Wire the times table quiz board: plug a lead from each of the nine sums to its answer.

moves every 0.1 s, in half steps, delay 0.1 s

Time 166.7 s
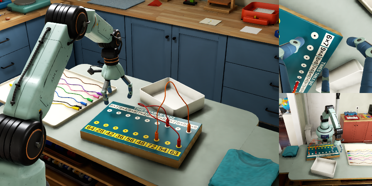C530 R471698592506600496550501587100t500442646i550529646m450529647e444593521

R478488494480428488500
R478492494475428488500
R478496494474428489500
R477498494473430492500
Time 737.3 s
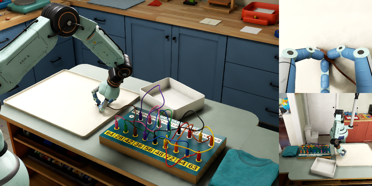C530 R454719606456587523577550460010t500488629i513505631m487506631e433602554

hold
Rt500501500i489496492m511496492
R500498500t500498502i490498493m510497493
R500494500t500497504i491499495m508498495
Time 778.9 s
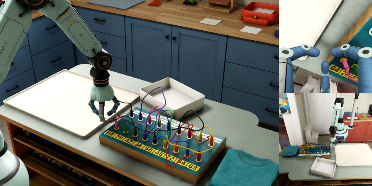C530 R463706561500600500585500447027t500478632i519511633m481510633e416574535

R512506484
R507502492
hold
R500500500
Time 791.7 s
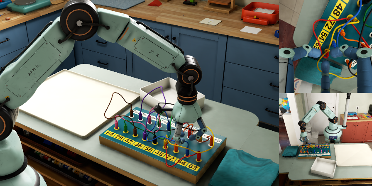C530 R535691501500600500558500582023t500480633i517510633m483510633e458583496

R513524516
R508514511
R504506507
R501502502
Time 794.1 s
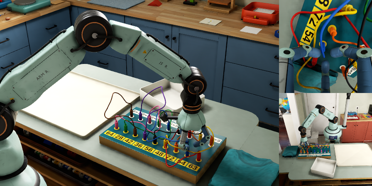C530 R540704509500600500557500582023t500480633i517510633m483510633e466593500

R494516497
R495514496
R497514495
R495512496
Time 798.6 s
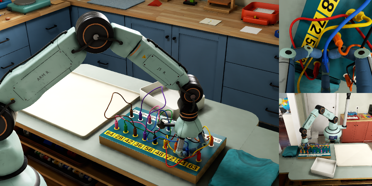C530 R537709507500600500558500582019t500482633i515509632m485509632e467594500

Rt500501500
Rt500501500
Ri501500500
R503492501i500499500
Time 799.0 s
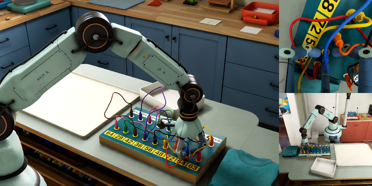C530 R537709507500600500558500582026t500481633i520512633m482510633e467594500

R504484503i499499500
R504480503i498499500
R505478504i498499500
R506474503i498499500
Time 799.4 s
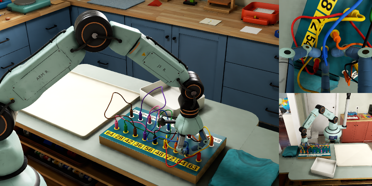C530 R538706508500600500558500582025t500481633i519511633m482510633e466593500

R506472503
R504468498
R500466491
R489466481
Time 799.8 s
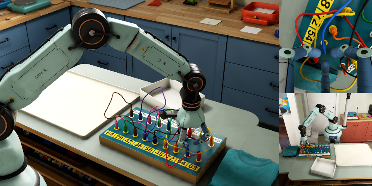C530 R539699508500600500558500582023t500481633i517510633m482510633e464591499

R481468474
R477466470
R474466469
R478474476
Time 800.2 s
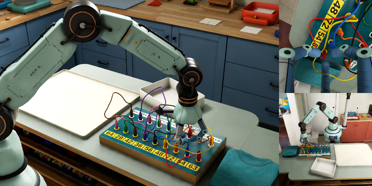C530 R535692502500600500558500582023t500481633i517510633m482510633e460585497

R483482486
R492490493
hold
hold
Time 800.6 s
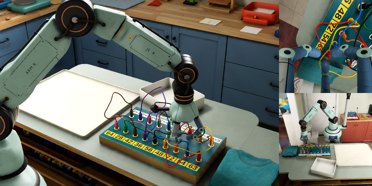C530 R532688499500600500558500582023t500481633i517510633m482510633e456581495

hold
R490498508503488501500t500498500i501501500m499501500
R477494517505476502500
R460492531507458501500t500499500
R449490544512442500500
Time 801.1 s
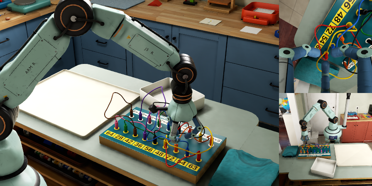C530 R530688501499600502550498587025t500479633i518510633m482510633e454579495

R444494556513430500500
R447502561515426499500
R455514556514434497500
R467524548511448496500
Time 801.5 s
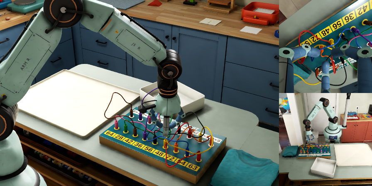C530 R518687512497599511502489599026t500479633i518511633m482511633e447574498

R479530537508466498500
R488534525506482499500
R495528512
R497520506
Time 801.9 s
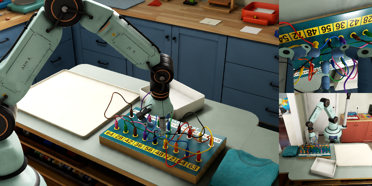C530 R513693521495599516474483595026t500479633i518511633m482511633e448575501

hold
R500502500
hold
hold
R502502504
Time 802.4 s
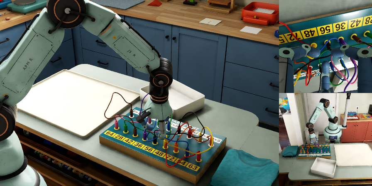C530 R512696522495598517474482595026t500479633i518511633m482511633e449576501

R502504508
R502510508
R500516504
R498520501
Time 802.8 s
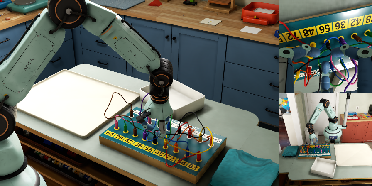C530 R513697523495598517474483595026t500479633i518511633m482511633e450577502

R496522500
R496524502
R497524504
R498524505
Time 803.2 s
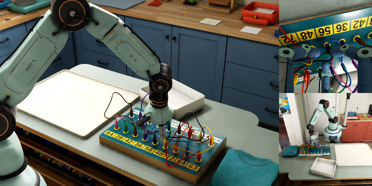C530 R512701523495598517474482595026t500479633i518511633m482511633e452579502

R497522506499500498500
R498520508
R497518511
R497514511
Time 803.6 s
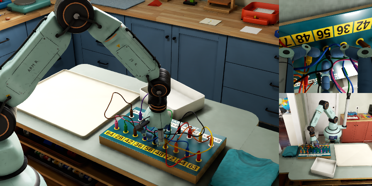C530 R511706525496599516474483595026t500479633i518511633m482511633e454581504

R497508506
R499504503
R501502502
hold
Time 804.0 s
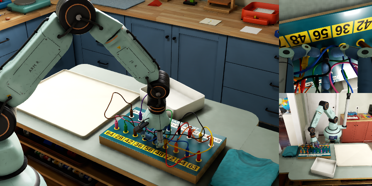C530 R511709526496599516474483595026t500479633i518511633m482511633e454582505

hold
hold
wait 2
R498500501t500502500i498499500m502499500
Rt500505497i494496496m507496496
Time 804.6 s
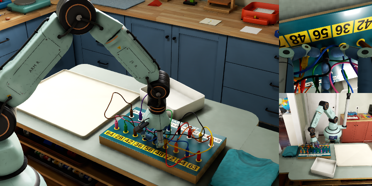C530 R511709526496599517474483595026t500479633i518511633m482511633e454582505

R498500501t500505500i496497500m504497500
Ri496498500m504498500
Rt500503501i497499501m503498501
Rt500504500i496498500m504498500
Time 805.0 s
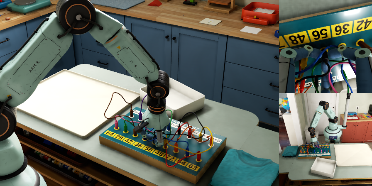C530 R511709527496599517474483595016t500484632i514508632m486508632e454582505

Rt500504500i496498500m504498500
Rt500499500i496498500m499500500
Rt500504497i494497496m507496495
Rt500512491i485491487m516490486
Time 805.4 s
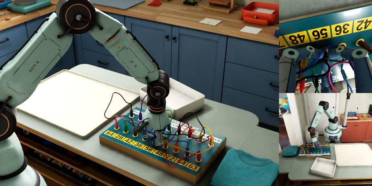C530 R511709527496599517474483595010t500486633i511506633m488507633e454582505

Rt500515490i483490484m520489483
Rt500514490m518490484
hold
hold
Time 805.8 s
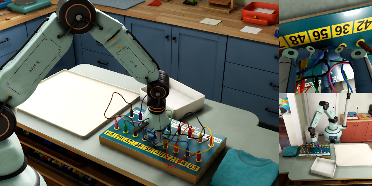C530 R511709526496599516474483595008t500487632i509506632m490506632e454582505

Rt500515489i483490484m519489483
Rt500516487i481488481m521487480
Rt500518485i479487478m523486477
Rt500519485i478487477m524486476
hold
hold
R500498500
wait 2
R500496500t500515488i482488482m520487482
Rt500513490i484490485m517488485
Rt500514489i483489484m518488483
R500496500t500516487i481488481m520487480
Rt500518485i479487478m522486477
Rt500519484i478487476m523485476
Rt500515489i482489483m519488483
R500498500t500505496i493496495m507495495
R500500500t500499500i501500500m499500500
R500502500t500497500i503502500m498501500
Rt500495500i504503500m496503500
Rt500493500i507504500m494504500
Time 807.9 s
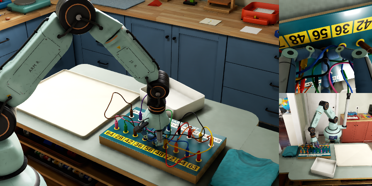C530 R511709527496599516474483595011t500486632i511506632m488507633e454582505

Rt500495500
Rt500498500
Rt500499500
hold
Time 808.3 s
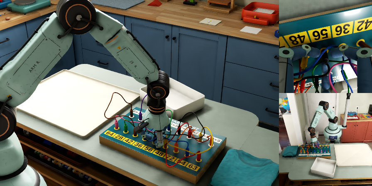C530 R511709526496599517474483595025t500479632i518510632m482510633e454582505

hold
R501496497
R503494494501502502500
R505488488
R506484485
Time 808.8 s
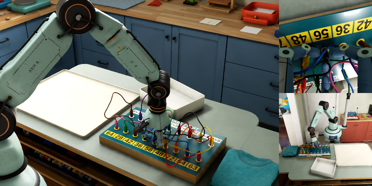C530 R511708525495598517475482595025t500479632i518510632m482511633e454582504

R502478487
R502474492
R504468495
R504464500
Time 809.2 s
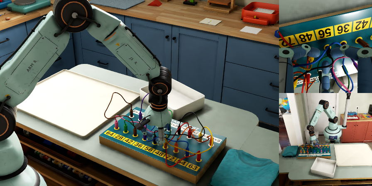C530 R512703523495598517475482595025t500479632i518510632m482511633e453580503

R504460498
R503456496
R500456491
R500460487
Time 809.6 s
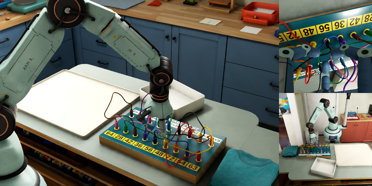C530 R513694522495598517475482595025t500479632i518510632m482511633e449576501

R500472488
R502482492
R501492497
hold
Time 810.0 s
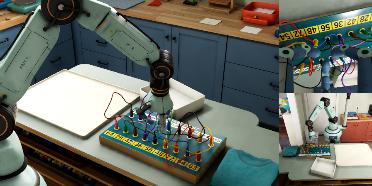C530 R513688520495598517475482595025t500479632i518510632m482511633e446574500

R500500500
hold
R502498499500498500500
R510486501499486494500
R521470505496470489500
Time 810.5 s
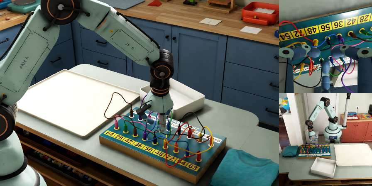C530 R513688520495598517475483595025t500479632i518510632m482511633e445573500

R539454513493448483500
R560444518489428479500
R581452527485416476500
R599466535482410476500
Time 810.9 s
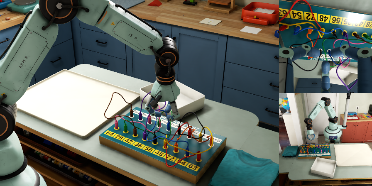C530 R522678522502599511440492579025t500479632i518510632m482511633e445573501

R607482542479414477500
R608494548479422482500
R594510556483442486500
R579524562490460490500
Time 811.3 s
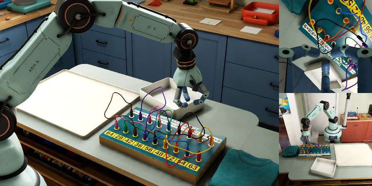C530 R544673531513599501404512527025t500479632i518510632m482511633e455584506

R561538562494482494500
R543548554499496498500
R526558540
R513560520
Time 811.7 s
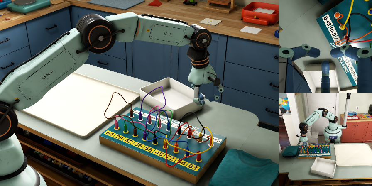C530 R558681544516599498402517508025t500479632i518510632m482511633e467602514

R501556502
R492548490502500504500
R488540482501500506500
R487532480502500508500
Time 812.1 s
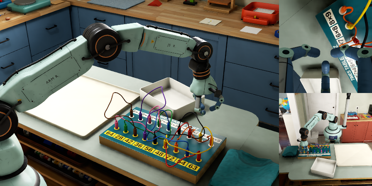C530 R559693545515599499402515508025t500479632i518510632m482511633e470608515

R488520482501500506500
R492512486500500504500
R496506493
hold
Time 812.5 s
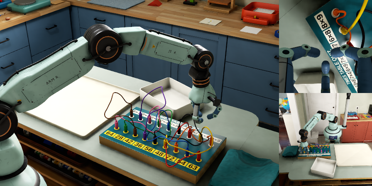C530 R556698541511599500401511508025t500479632i518510632m482511633e471608513

hold
R495500496499502503500
R492502489499502507500
R490506482500500509500
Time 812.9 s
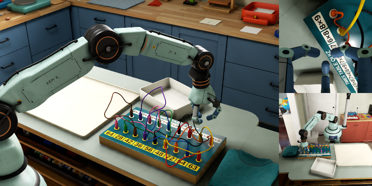C530 R555698540509600499401509509025t500479632i518510632m482511633e471609513

R489508479501500506500
R486510474501500506500
R487512473499500507500
R490516474499500507500
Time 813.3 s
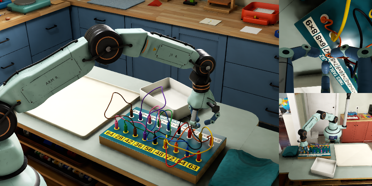C530 R553700535504600500400504509025t500479632i518510632m482511633e471608511

R493520474499500507500
R496522477
R500524479
R503522485
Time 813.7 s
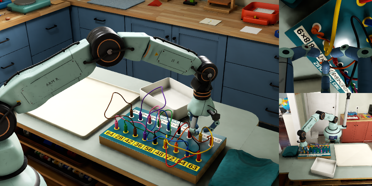C530 R551706529500600499400500509025t500479632i518510632m482511633e473609508

R504518491
R503512494
R503508496
R501504497
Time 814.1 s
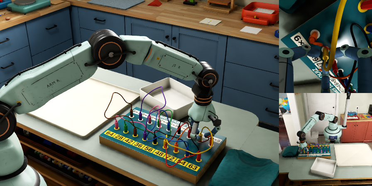C530 R552708528500600499400500509025t500479632i518510632m482511633e474611508

hold
R500500500
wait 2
Rt500502499i498499499m503498498
Rt500509496i489494494m511493493
R501500497t500503499i496498498m504498498
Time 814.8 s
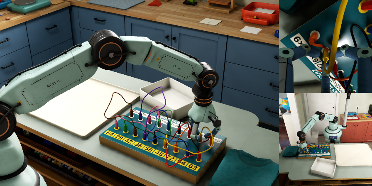C530 R552709528500600499400500509025t500479632i517510632m483510632e474611508

Rt500509496i489493493m511493493
R500500500t500500501i499499501m501500501
Rt500506497i491495495m509495495
Rt500512493i483491488m517491488
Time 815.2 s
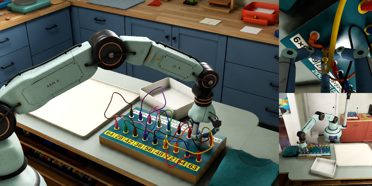C530 R552709527500600499400500509009t500487630i511506629m489506629e474611508

Rt500511493i484491488m516491488
Rt500512493i483491487m517491487
Rt500514490i480489483m520489483
Rt500516488i478488480m522488480
Rt500517487i477487478m523487478
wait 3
R500502500
hold
hold
R500500500
